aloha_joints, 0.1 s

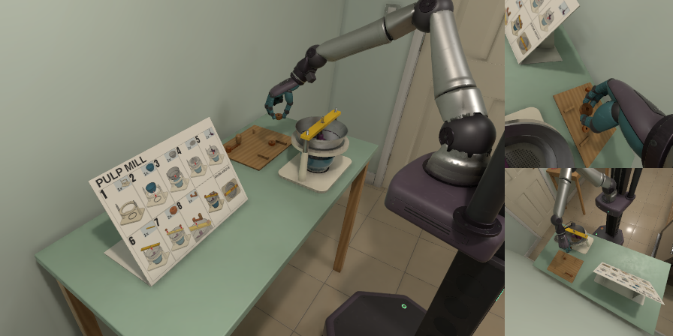R joints 31 49 43 83 -1 34 -55, 642 64 200, 0 0 -100, 64 77 0, 21, tips 15 29 124, 24 65 125, 6 65 125, -10 43 56, -22 41 51. Torso joints 725. Base. Camera -158 860 719, 64 -53 -56, -64 -77 1
[0.539, 0.849, 0.750, 1.452, -0.022, 0.591, -0.957, 0.22, 0.015, 0.029, 0.124, 0.024, 0.065, 0.125, 0.006, 0.065, 0.125, -0.010, 0.043, 0.056, -0.022, 0.041, 0.051, 0.725, 0.000, 0.000, 0.000]

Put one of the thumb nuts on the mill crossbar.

[0.737, 0.809, 0.838, 1.514, 0.005, 0.694, -1.098, 0.06, 0.017, 0.054, 0.115, 0.022, 0.052, 0.121, 0.005, 0.053, 0.120, -0.010, 0.044, 0.056, -0.021, 0.041, 0.051, 0.725, 0.000, 0.000, 0.000]
